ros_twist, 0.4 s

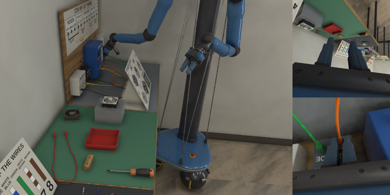R 175 -736 84, 23 -40 -89, 86 51 0, 13. L 425 123 299, 68 -18 -71, 26 96 0, 34. Base. Camera 1678 658 805, -76 -47 -46, -55 83 6

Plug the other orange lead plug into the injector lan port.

right_twist: {linear: {x: 0.002, y: -0.009, z: -0.005}, angular: {x: -0.07, y: -0.05, z: 0.00}}
right_gripper: {position: 0.000}
left_twist: {linear: {x: 0.000, y: 0.000, z: 0.000}, angular: {x: 0.00, y: 0.00, z: 0.00}}
left_gripper: {position: 0.034}
cmd_vel: {linear: {x: 0.000, y: 0.001}, angular: {z: -0.001}}
